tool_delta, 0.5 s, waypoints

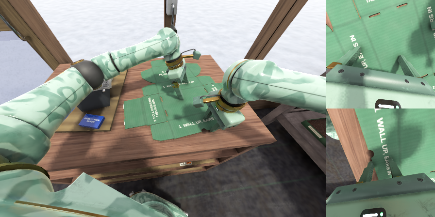R 175 354 202, -2 100 7, -27 -7 96, 42. L 99 353 389, 39 91 -13, -31 0 -95, 109. Base. Camera 371, 0 80 61, 100 0 0

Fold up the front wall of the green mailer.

R501518466499500500498 L497500509501499502501 B500500500
